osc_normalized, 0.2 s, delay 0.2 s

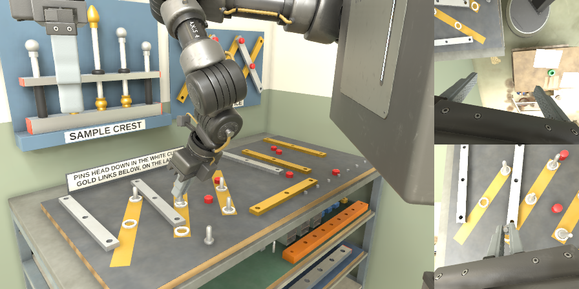R 433 -185 119, 43 -25 -86, -50 -87 0, 11. L 483 109 377, 0 0 -100, -54 84 0, 110. Camera 265 456 433, 13 -95 -30, -99 -14 1

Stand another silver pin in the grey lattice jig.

[-0.018, 0.018, -0.078, 0.000, 0.000, 0.000, 1.00, 0.000, 0.000, 0.000, 0.000, 0.000, 0.000, -1.00]
